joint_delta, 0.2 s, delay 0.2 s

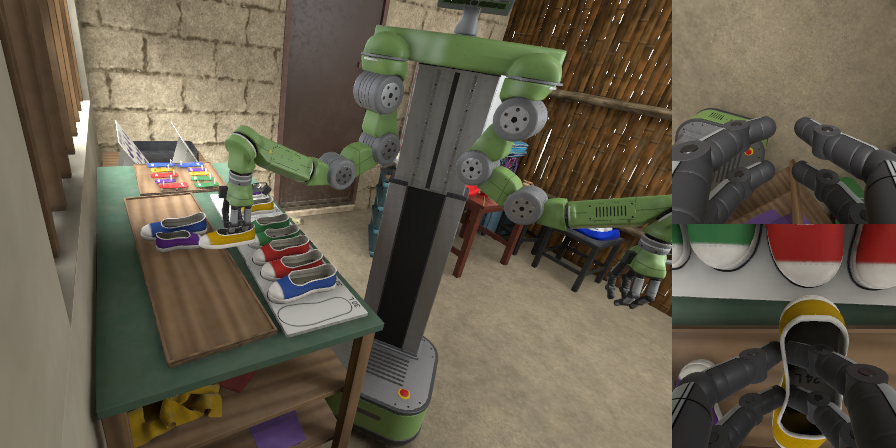R joints 35 -15 67 61 119 143 33, 412 -459 903, -1 -10 -99, 60 80 -9, 0, tips 19 -6 146, 18 6 145, -18 6 146, -18 -6 145. L joints 72 -24 80 59 114 154 -122, 200 563 930, 0 0 -100, 96 27 0, 12, tips 18 15 147, 18 -14 147, -18 -14 147, -18 14 147. Torso joints 715. Base. Camera 1200 86 1420, -85 -27 -44, -36 92 13

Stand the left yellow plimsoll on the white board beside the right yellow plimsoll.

R649356568574520480372500t500526484i500466476m500463475r500535475 L499506482513496504497501i500500500m500500500r500500500 T503
